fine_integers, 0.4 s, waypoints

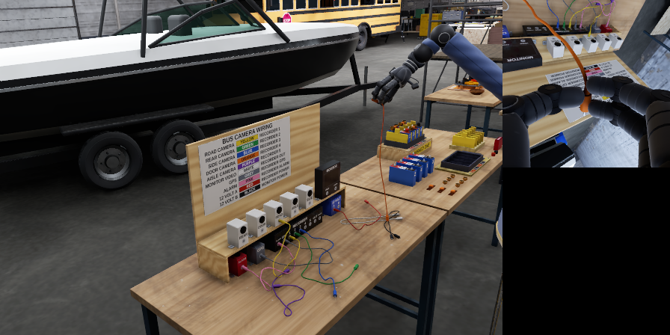R 517 -708 618, 65 30 -70, 21 81 54, 3, tips 0 -14 159, 15 9 159, -15 13 161. Base. Camera 553 1134 1012, 26 -90 -35, -97 -26 -5
51731,-70760,61841,5255,23817,6156,257,0,-1381,15913,1517,925,15936,-1517,1327,16103,0,0,0

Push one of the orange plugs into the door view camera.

52274,-70585,68573,5884,23461,6519,0,0,21,15006,1517,-40,15349,-1517,-69,15308,12,-7,1
